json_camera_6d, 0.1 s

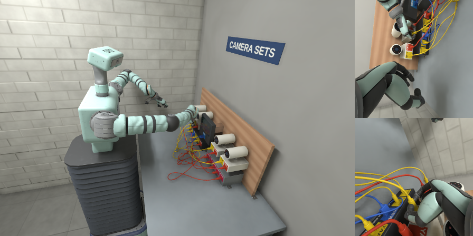R 114 52 1275, 30 78 55, -28 -47 83, 2, tips 15 28 91, 16 47 91, 5 38 52. L -119 -88 1358, 4 54 84, -99 -12 12, 11, tips 14 -23 90, 14 -57 91, 6 -36 62. Base. Camera 779, 5 -87 -48
{"right": {"position": [0.114, 0.052, 1.275], "rotation": [-0.909, 0.409, -0.076, -0.283, -0.475, 0.833], "gripper": 0.002, "thumb": [0.015, 0.028, 0.091], "index": [0.016, 0.047, 0.091], "middle": [0.005, 0.038, 0.052]}, "left": {"position": [-0.119, -0.088, 1.358], "rotation": [-0.167, 0.834, -0.526, -0.985, -0.119, 0.124], "gripper": 0.011, "thumb": [0.014, -0.023, 0.090], "index": [0.014, -0.057, 0.091], "middle": [0.006, -0.036, 0.062]}, "base": [0.000, 0.000, 0.000]}

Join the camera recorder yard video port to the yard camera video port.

{"right": {"position": [0.116, 0.052, 1.276], "rotation": [-0.909, 0.410, -0.074, -0.282, -0.475, 0.834], "gripper": 0.000, "thumb": [0.016, 0.035, 0.087], "index": [0.017, 0.040, 0.086], "middle": [0.005, 0.038, 0.052]}, "left": {"position": [-0.120, -0.089, 1.358], "rotation": [-0.167, 0.835, -0.524, -0.985, -0.119, 0.124], "gripper": 0.012, "thumb": [0.014, -0.022, 0.090], "index": [0.014, -0.057, 0.091], "middle": [0.006, -0.036, 0.062]}, "base": [0.000, 0.000, 0.000]}
